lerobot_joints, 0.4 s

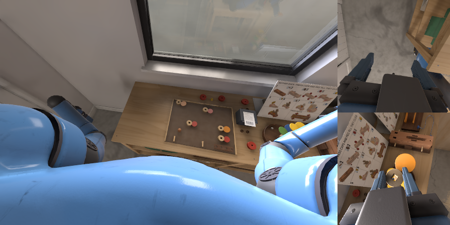R joints 53 39 96 -9 -94 10, 441 -760 1179, 26 -61 -75, -92 -39 0, 42. L joints 60 27 77 0 -104 -60, 341 658 918, 0 0 -100, 0 -100 0, 94. Torso joints 742. Base. Camera 94 9 1650, 47 7 -88, 15 -99 0
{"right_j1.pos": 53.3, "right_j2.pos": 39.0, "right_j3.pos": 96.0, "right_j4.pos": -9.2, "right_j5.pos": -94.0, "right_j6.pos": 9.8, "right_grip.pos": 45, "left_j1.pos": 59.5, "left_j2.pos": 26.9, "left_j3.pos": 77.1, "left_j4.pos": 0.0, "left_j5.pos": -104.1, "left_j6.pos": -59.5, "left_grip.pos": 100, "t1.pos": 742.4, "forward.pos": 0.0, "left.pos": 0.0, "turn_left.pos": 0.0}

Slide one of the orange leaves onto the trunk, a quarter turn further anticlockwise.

{"right_j1.pos": 54.3, "right_j2.pos": 40.3, "right_j3.pos": 92.8, "right_j4.pos": -8.5, "right_j5.pos": -92.0, "right_j6.pos": 9.4, "right_grip.pos": 35, "left_j1.pos": 59.5, "left_j2.pos": 26.9, "left_j3.pos": 77.2, "left_j4.pos": 0.0, "left_j5.pos": -104.1, "left_j6.pos": -59.5, "left_grip.pos": 100, "t1.pos": 742.4, "forward.pos": 0.0, "left.pos": 0.1, "turn_left.pos": 0.0}
